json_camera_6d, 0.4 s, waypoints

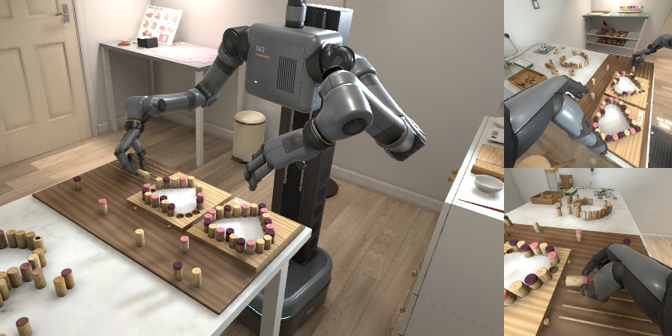R -372 6 1256, 40 91 13, -69 40 -60, 5, tips 16 32 123, 25 63 125, 6 44 70, -13 40 62. L 53 2 839, -7 52 85, 98 -14 17, 96, tips 17 13 122, 29 -106 123, 6 -107 125, -18 -107 121. Base. Camera 675, 6 -88 -47
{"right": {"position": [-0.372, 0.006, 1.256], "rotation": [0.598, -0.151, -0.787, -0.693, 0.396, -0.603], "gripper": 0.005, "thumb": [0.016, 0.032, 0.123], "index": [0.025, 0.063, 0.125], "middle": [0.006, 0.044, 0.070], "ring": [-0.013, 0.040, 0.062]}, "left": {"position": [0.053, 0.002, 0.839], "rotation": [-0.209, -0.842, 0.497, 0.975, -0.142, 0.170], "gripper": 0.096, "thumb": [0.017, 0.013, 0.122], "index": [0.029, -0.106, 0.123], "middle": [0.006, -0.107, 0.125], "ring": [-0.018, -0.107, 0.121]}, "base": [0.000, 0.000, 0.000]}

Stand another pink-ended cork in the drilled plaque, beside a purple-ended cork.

{"right": {"position": [-0.321, -0.027, 1.175], "rotation": [0.849, 0.114, -0.516, -0.526, 0.272, -0.806], "gripper": 0.000, "thumb": [0.018, 0.041, 0.121], "index": [0.024, 0.054, 0.122], "middle": [0.006, 0.044, 0.066], "ring": [-0.013, 0.041, 0.058]}, "left": {"position": [0.052, 0.002, 0.838], "rotation": [-0.209, -0.842, 0.497, 0.975, -0.142, 0.170], "gripper": 0.096, "thumb": [0.017, 0.013, 0.122], "index": [0.029, -0.106, 0.123], "middle": [0.006, -0.107, 0.125], "ring": [-0.018, -0.107, 0.121]}, "base": [0.000, 0.000, 0.000]}
